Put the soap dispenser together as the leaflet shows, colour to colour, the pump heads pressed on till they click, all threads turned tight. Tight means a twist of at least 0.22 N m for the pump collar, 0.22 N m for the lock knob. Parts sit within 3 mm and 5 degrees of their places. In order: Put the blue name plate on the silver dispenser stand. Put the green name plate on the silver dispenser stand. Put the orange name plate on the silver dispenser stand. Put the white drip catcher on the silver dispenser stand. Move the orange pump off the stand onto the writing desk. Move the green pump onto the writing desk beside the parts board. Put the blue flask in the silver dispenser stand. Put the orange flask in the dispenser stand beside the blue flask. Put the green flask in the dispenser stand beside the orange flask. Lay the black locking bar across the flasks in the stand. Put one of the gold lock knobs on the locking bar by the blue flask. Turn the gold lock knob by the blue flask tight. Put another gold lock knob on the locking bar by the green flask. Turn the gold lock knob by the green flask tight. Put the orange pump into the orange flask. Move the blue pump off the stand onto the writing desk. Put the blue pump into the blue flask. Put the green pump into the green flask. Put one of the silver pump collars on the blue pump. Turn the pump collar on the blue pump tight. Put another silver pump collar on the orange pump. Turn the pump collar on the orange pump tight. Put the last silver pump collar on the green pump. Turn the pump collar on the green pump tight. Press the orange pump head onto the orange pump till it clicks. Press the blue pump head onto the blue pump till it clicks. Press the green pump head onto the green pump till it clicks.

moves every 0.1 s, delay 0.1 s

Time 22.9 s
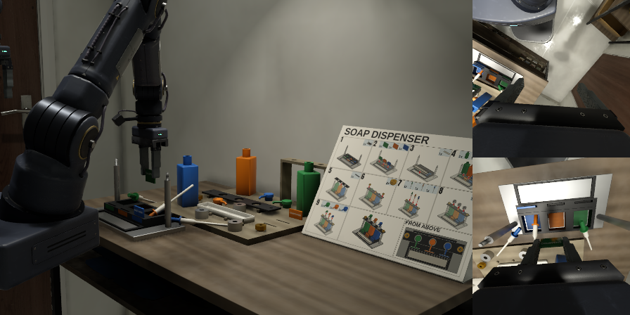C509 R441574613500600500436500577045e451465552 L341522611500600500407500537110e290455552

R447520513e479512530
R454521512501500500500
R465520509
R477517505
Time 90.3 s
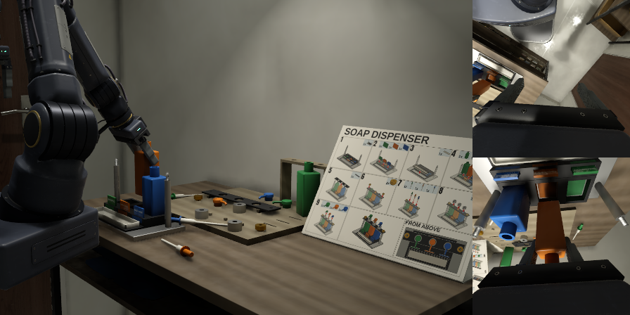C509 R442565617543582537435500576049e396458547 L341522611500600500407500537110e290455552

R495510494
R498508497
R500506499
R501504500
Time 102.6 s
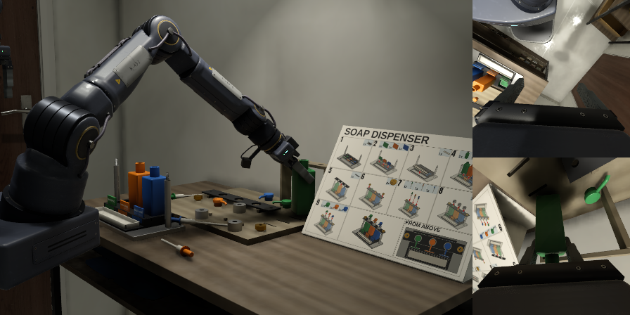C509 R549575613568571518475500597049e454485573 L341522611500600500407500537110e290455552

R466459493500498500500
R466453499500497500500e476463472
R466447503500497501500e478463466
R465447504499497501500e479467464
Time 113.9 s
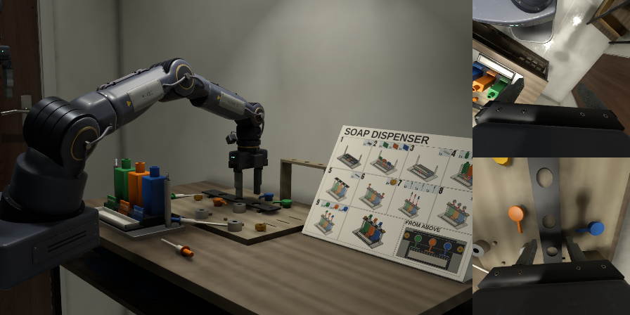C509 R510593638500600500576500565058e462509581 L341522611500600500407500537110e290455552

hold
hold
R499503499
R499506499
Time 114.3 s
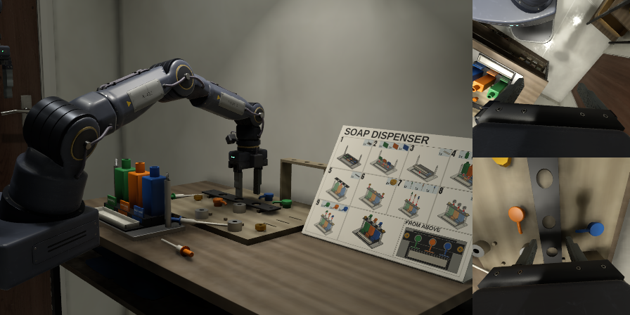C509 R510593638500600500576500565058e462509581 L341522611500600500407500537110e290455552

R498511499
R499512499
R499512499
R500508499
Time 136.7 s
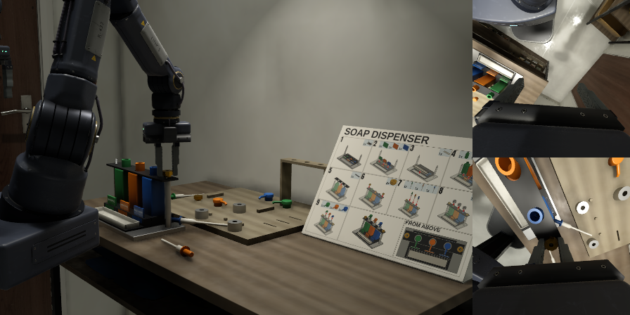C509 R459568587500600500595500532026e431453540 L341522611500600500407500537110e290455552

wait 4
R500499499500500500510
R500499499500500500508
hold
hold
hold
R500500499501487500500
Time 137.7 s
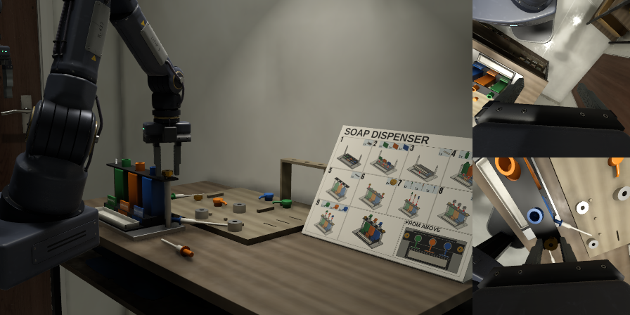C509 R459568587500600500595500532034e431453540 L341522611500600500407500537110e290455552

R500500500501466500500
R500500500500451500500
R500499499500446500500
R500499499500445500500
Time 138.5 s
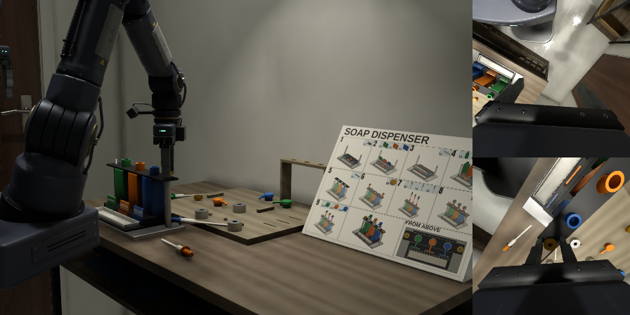C509 R459568587500600500497500600034e441454535 L341522611500600500407500537110e290455552

R500499499500446500500
R500500499500446500500
R499499499500446500500
R499499499500445500500
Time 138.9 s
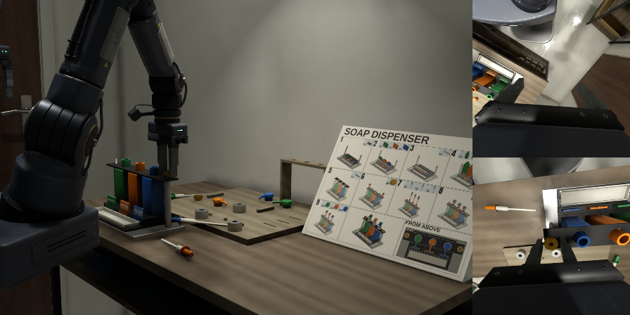C509 R459568587500600500428500570034e446455533 L341522611500600500407500537110e290455552

R500499499500446500500
R500500499500446500500
R500500499501445500500
R500499498501445500500
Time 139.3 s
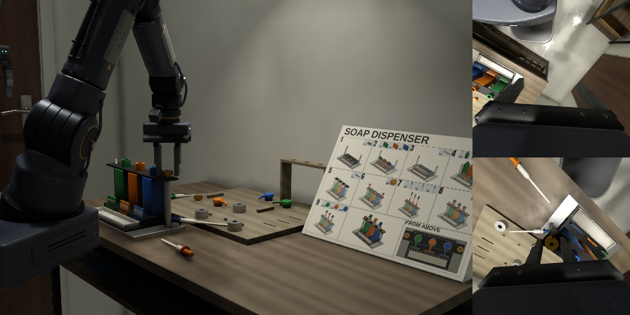C509 R459568587500600500400500501034e449456531 L341522611500600500407500537110e290455552

R500499498500445500500
R499499499500445499500
R499500500500446500500
R500499499500446500500
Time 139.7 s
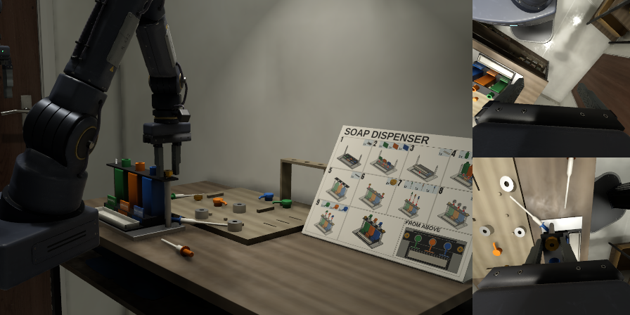C509 R459568587500600500428500430034e453457529 L341522611500600500407500537110e290455552

R500500499500446500500
R500499499500445500500
R499499499500446500500
R500499499501445500500
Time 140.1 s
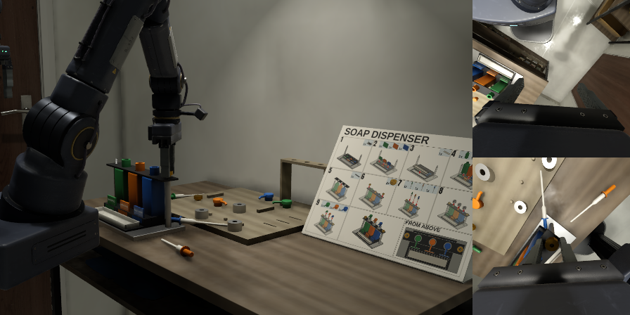C509 R459568587500600500498500400034e456458528 L341522611500600500407500537110e290455552

R499500499501446500500
R500500499500459499500
R500499499500480499500
R500499499500495500500
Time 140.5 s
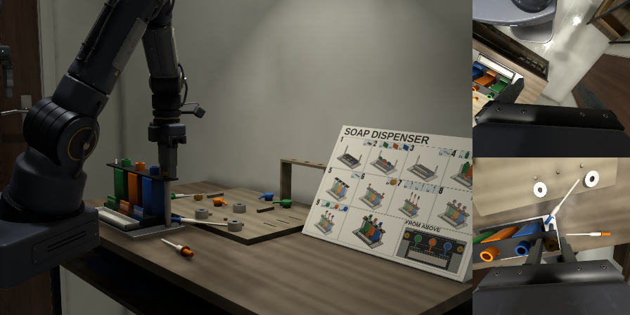C509 R459568587500600500558500419034e458459527 L341522611500600500407500537110e290455552

R499499499500500500488
hold
hold
hold
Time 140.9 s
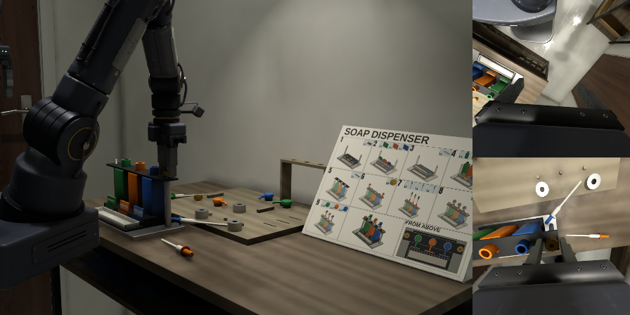C509 R459568587500600500560500420032e458459527 L341522611500600500407500537110e290455552

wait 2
R500500499501500500494
R500500499501514501500
R500500499500535501500
R500500499500550500500
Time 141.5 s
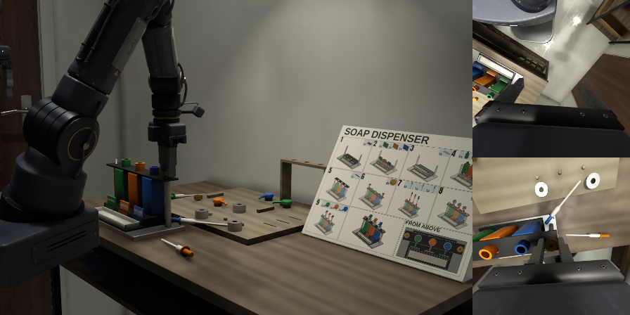C509 R459568587500600500554500416027e458459527 L341522611500600500407500537110e290455552

R499500500500555500500
R499500500500555500500
R499500500500555500500
R499500500500555500500
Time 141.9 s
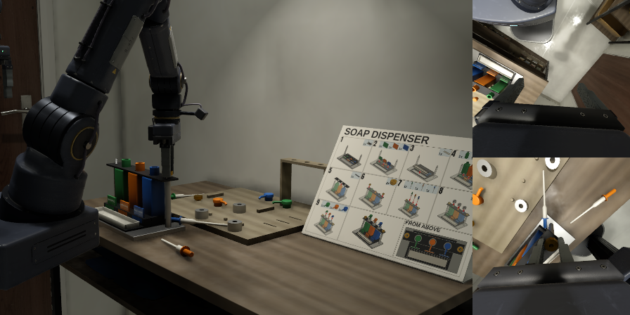C509 R459568587500600500483500401027e455458528 L341522611500600500407500537110e290455552

R499500501500556500500
R500500501500556500500
R500500501500555500500
R500500501501555500500
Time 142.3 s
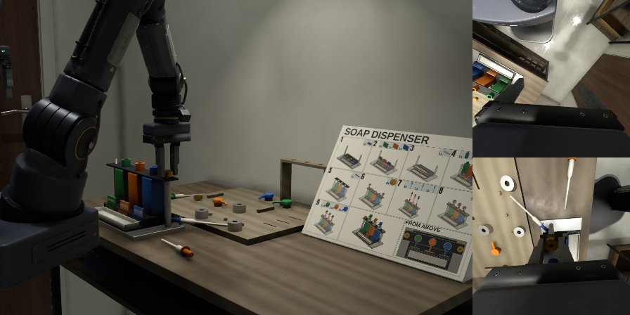C509 R459568587500600500418500443027e453457529 L341522611500600500407500537110e290455552

R500500501501556500500
R500500501501555500500
R501500502501556500500
R501500502500555500500
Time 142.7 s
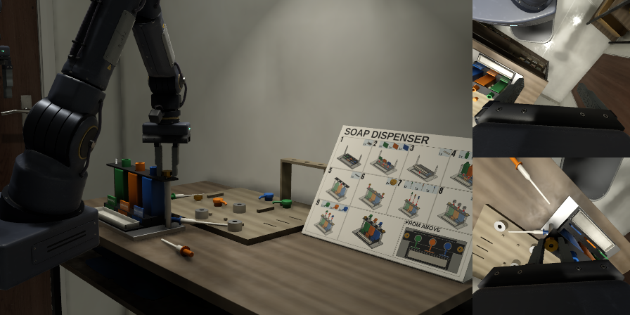C509 R459568586500600500402500518027e449456531 L341522611500600500407500537110e290455552

R501500501500555500500e488497507
R501500501501556499500
R502500501501556499500
R502500501501555500500
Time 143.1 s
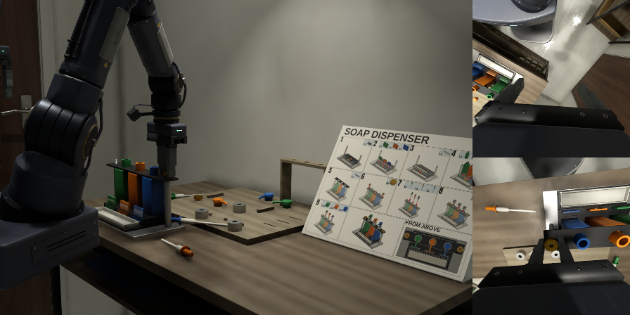C509 R459568587500600500443500582027e445455533 L341522611500600500407500537110e290455552

R502500501500556500500
R502500501500556499500
R502500500500555499500
R502500500500555499500
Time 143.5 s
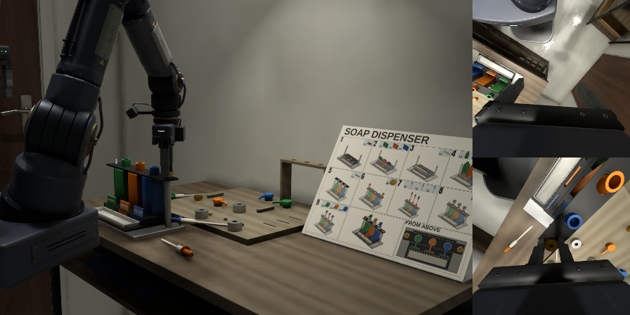C509 R459568587499600500518500598027e440454535 L341522611500600500407500537110e290455552

R502500500500555500500
R502500499500556500500
R502500499500556499500
R501500499500555499500
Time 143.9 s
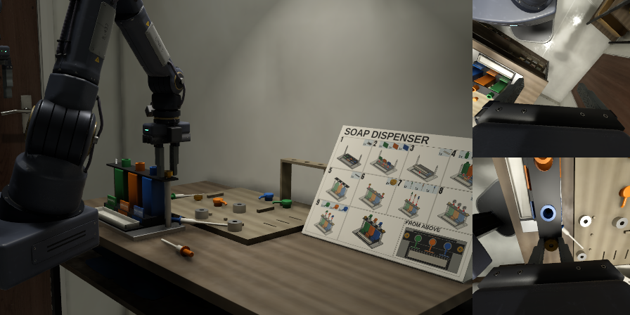C509 R459568587499600500583500556027e435453538 L341522611500600500407500537110e290455552

R501500499500554500500
R501500499500542500500
R501500499500521499500
hold
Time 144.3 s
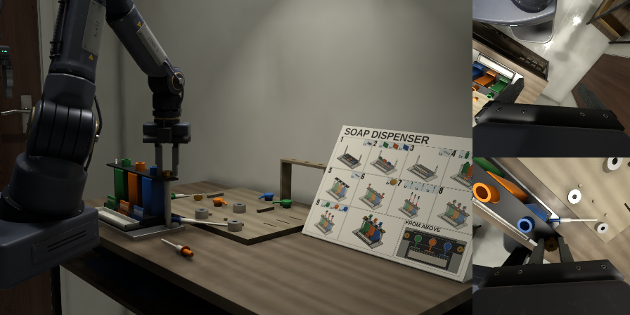C509 R459568587500600500599501488027e427454543 L341522611500600500407500537110e290455552

hold
R501500499500500500510
R501500499500500500508
hold
hold
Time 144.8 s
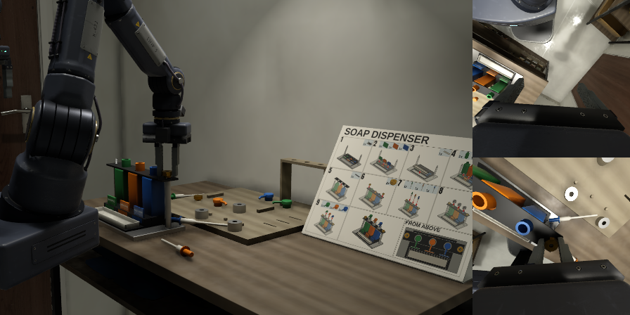C509 R459568587500600500598500483027e427454543 L341522611500600500407500537110e290455552

hold
hold
hold
R499499499500486500500
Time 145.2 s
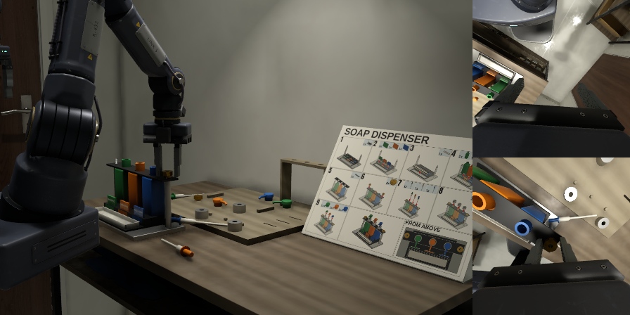C509 R459569587500600500599500483035e427454543 L341522611500600500407500537110e290455552

R499499499500466500500
R500499499500450500500
R500499498500446500500
R500499499500447500500
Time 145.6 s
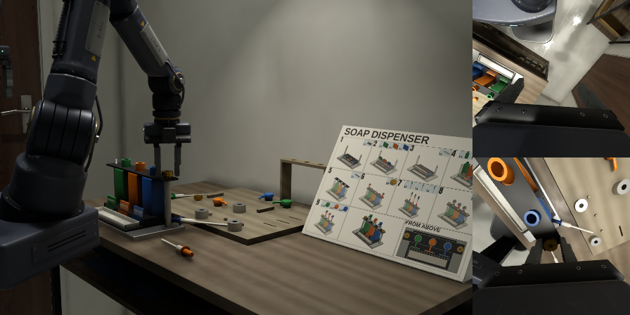C509 R459569587500600500594500533035e431453541 L341522611500600500407500537110e290455552

R500500499500446500500
R500500499501445500500
R500499499501445500500
R499499499500447500500
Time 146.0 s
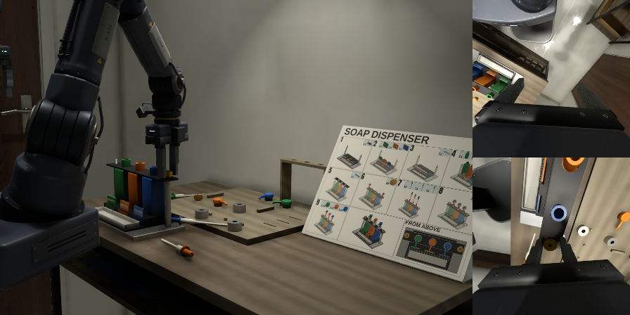C509 R459569587500600500545500590035e438454537 L341522611500600500407500537110e290455552

R499500499500446500500
R500500499500446500500
R500499499500447500500
R500499499500446500500
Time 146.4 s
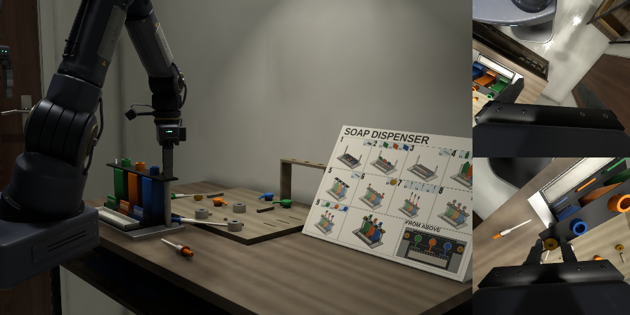C509 R459569587500600500470500596035e443454534 L341522611500600500407500537110e290455552

R500499499500445500500
R500499499500445500500
R499499499500446500500
R499500499500446500500
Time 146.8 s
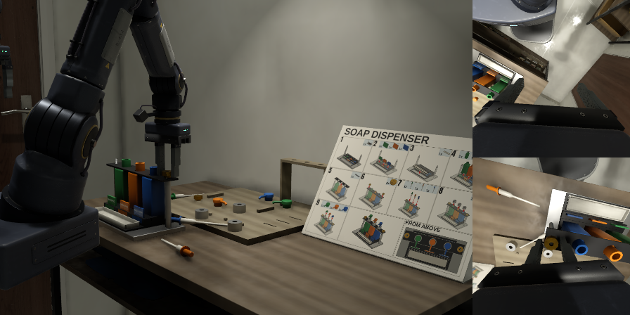C509 R459568587500600500412500547035e447455532 L341522611500600500407500537110e290455552

R500500499500446500500
R500500499501445500500
R500499499501446500500
R500499498500446499500
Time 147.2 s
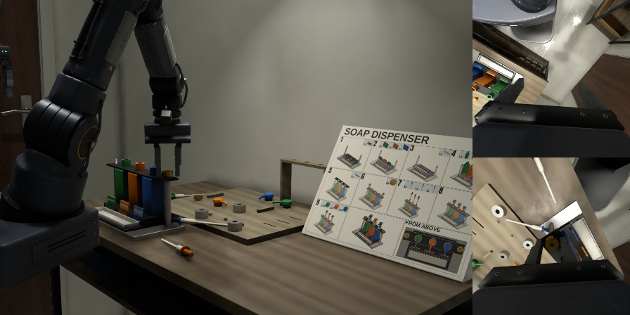C509 R459569587500600500404500472035e451456531 L341522611500600500407500537110e290455552

R499499499500446499500
R499499499500446500500
R500499499500446500500
R500500499500446500500
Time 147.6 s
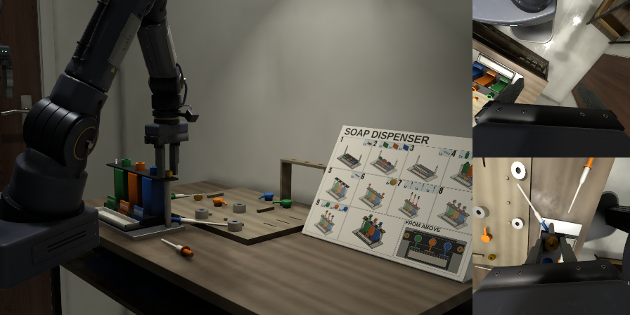C509 R459568587500600500450500413035e454457529 L341522611500600500407500537110e290455552

R500500499500446500500
R500499499500459500500
R500499499500480500500
hold
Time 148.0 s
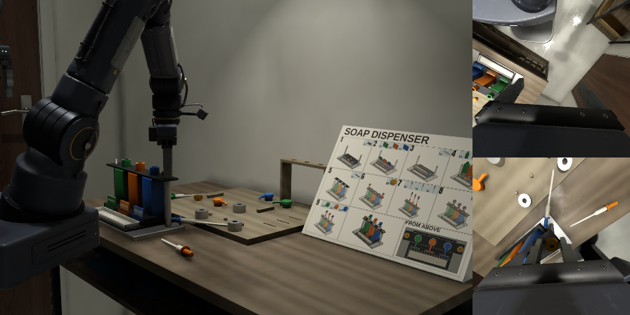C509 R459568587500600500513500401035e457459528 L341522611500600500407500537110e290455552

R499500499501500500487
R499499499501500500500
hold
hold
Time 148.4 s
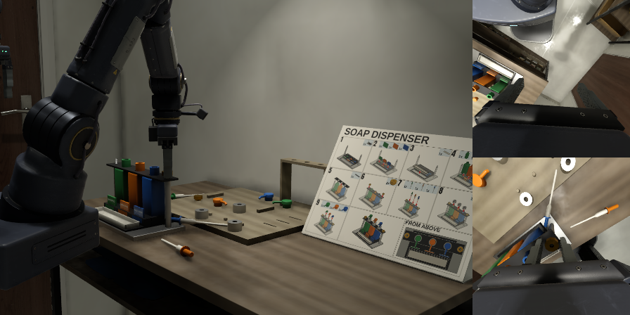C509 R459569587500600501514501401035e457459528 L341522611500600500407500537110e290455552

hold
hold
hold
R500500500500514500494
R500500500500535500500
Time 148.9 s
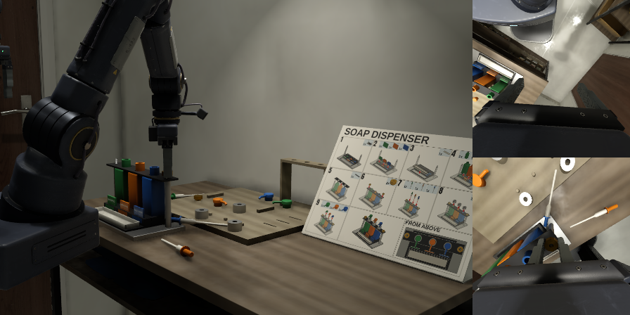C509 R459568587500600500514500401027e457458528 L341522611500600500407500537110e290455552

R500500500500551500500
R500500500500556500500
R500500500500556500500
R500500501500555500500
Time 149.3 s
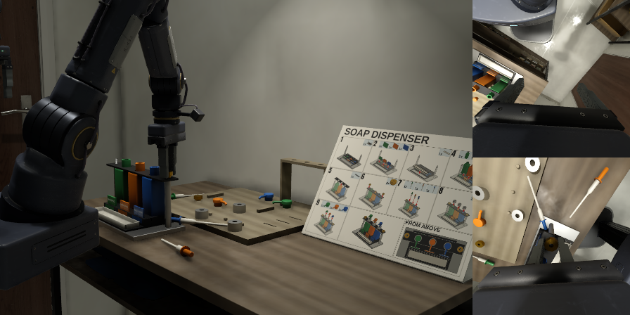C509 R459569587500600500455500411027e455458529 L341522611500600500407500537110e290455552

R500500501500556500500
R500500501500557500500
R500500501501556500500
R500500501501557500500
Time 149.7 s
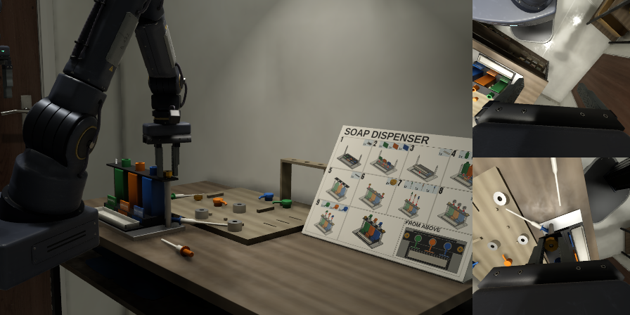C509 R459569587500600500405500467027e452457530 L341522611500600500407500537110e290455552

R501500501501556500500
R501500501500557500500
R501500501500557500500
R501500501501557500500
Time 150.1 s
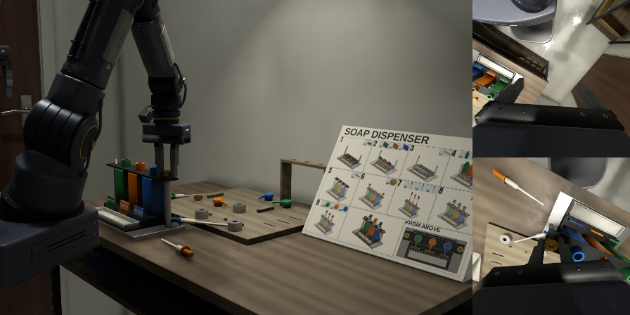C509 R459569587500600500410500544027e448456531 L341522611500600500407500537110e290455552

R501500501501557499500
R502500501501557499500e486497507
R502500501500557500500
R501500500500556500500
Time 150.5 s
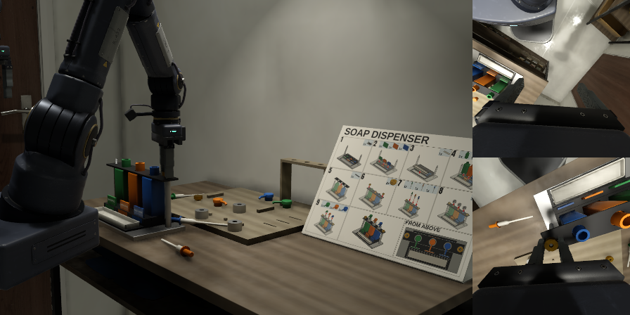C509 R459569587500600500469500595027e444454534 L341522611500600500407500537110e290455552

R501500500500557500500
R501500500501557499500
R501500500501557499500
R501500500500556500500
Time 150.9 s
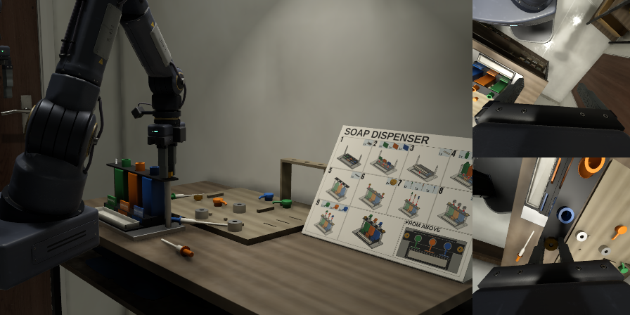C509 R459569587500600500546500589026e439454536 L341522611500600500407500537110e290455552

R501500500500557500500
R501500500500557499500
R501500500500557499500
R501500500500555499500
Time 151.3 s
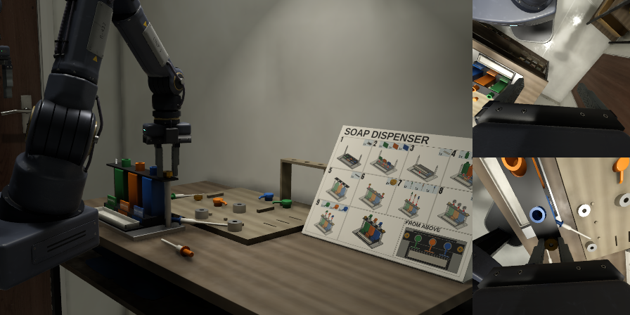C509 R459569587500600500596500530026e432453540 L341522611500600500407500537110e290455552

R501500500501542500500
R501500500501521499500
hold
hold
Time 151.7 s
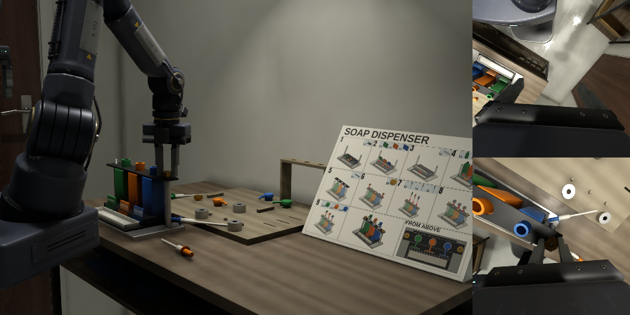C509 R459569587500600500596500473026e426454543 L341522611500600500407500537110e290455552

R501500500500500500510
R501500500500500500508
hold
hold
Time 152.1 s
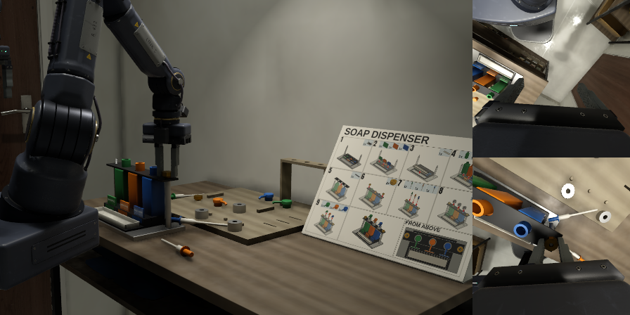C509 R459569587500600500596500473026e426454544 L341522611500600500407500537110e290455552

hold
R500499499500487500500
R499499499500466500500
R500499499500451500500
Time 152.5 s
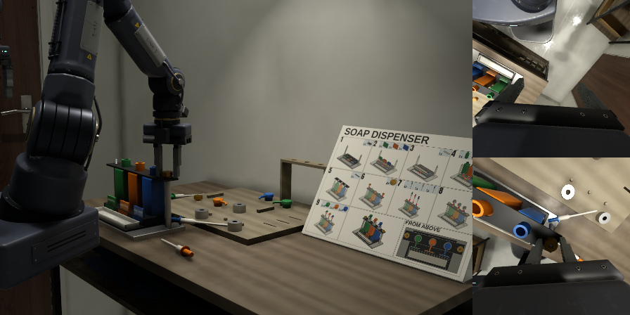C509 R459569587500600500598500478034e426454544 L341522611500600500407500537110e290455552

R500500499501446500500
R500500499501445500500
R500499499500445500500
R500499499500447499500
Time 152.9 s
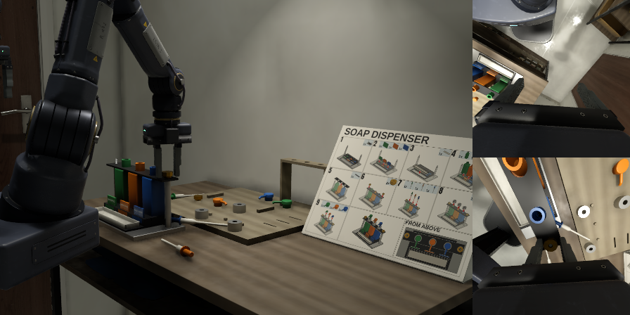C509 R459569587500600500587500550034e434454539 L341522611500600500407500537110e290455552

R500499499500446500500
R499499499500445500500
R500499499500446500500
R500500499500446500500
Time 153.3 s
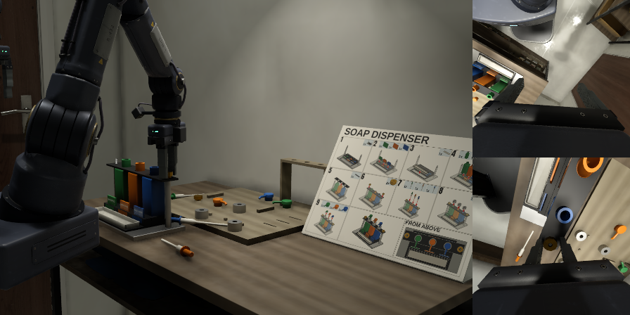C509 R459569587500600500528500596034e440454536 L341522611500600500407500537110e290455552

R500500498500446500500
R499500499500446500500
R499499499500446500500
R500499499500446500500
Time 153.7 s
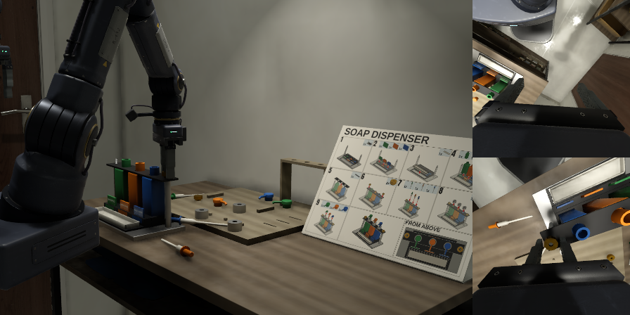C509 R459569587500600500453500588034e445455534 L341522611500600500407500537110e290455552

R500499499500447500500
R500499499500447500500
R500499499500445500500
R500500499500445500500
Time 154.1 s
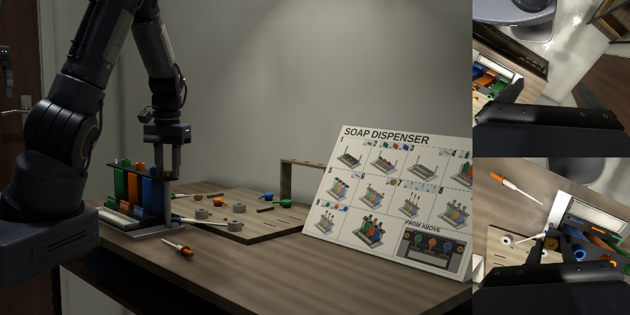C509 R459569587500600500405500531034e449456532 L341522611500600500407500537110e290455552

R499500499500446500500
R499499499500445500500
R499499499500446500500
R500499499501446500500
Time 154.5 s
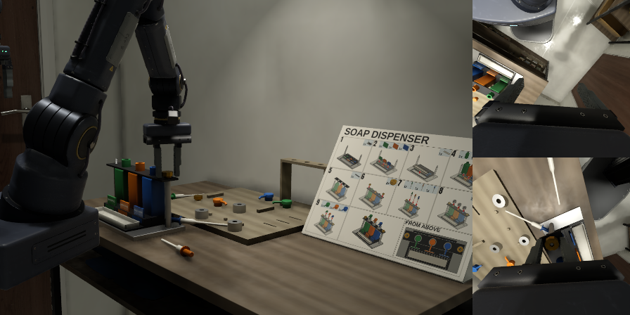C509 R459569587500600500411500455034e452457530 L341522611500600500407500537110e290455552

R500500499501446500500
R500500499500446500500
R499499499500447500500
R500499499500459500500
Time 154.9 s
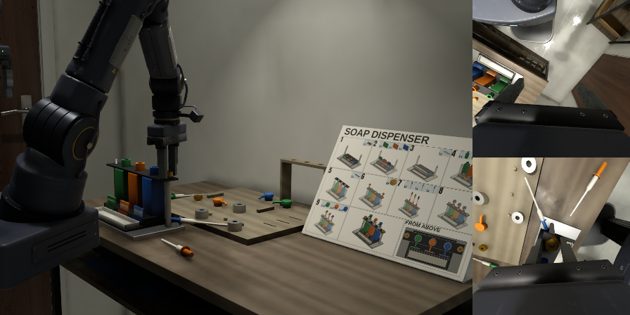C509 R459569587500600500467500406034e455458529 L341522611500600500407500537110e290455552

R500499499500480500500
hold
R499499499501499499488
hold
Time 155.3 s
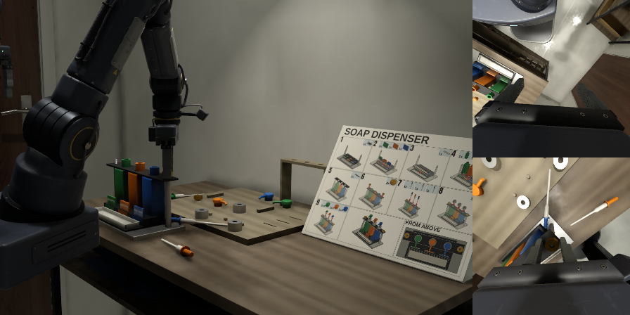C509 R459569587500600500504500400034e457459528 L341522611500600500407500537110e290455552

R500499499500500500500
R500500499
hold
hold
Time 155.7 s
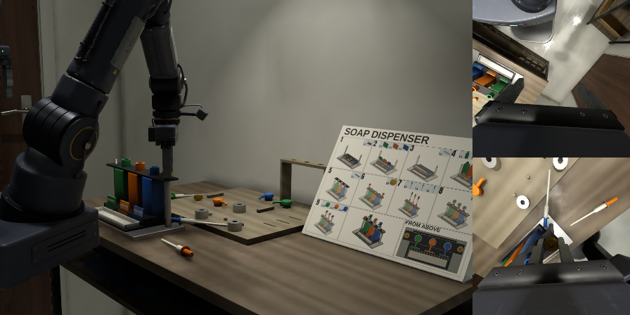C509 R459569587500600500504500400027e457459528 L341522611500600500407500537110e290455552

hold
R500500500501514500494
R500500500501535500500
R500500500500550500500
R500500500500554500500
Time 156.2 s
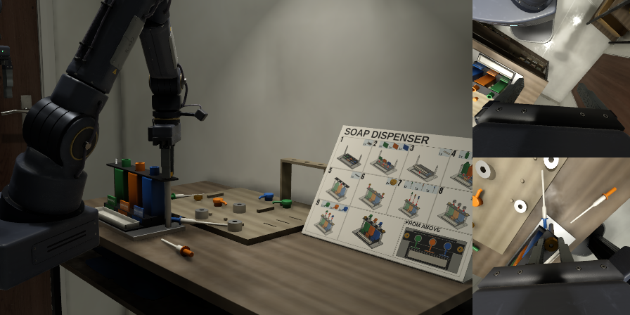C509 R459569587500600500482500402027e456458528 L341522611500600500407500537110e290455552

R500500501500555500500
R500500501500556500500
R500500501501556500500
R500500501501556500500
